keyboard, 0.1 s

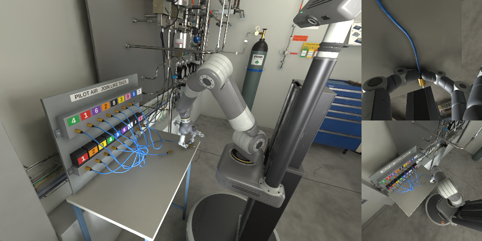R 91 618 889, 19 98 0, 65 -12 75, 4, tips 0 -17 158, 30 125 157, 0 10 160, -30 122 160. Camera 1353, 3 45 89, 100 -6 0

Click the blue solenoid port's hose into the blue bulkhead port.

> x4 thumb 0 -1 0
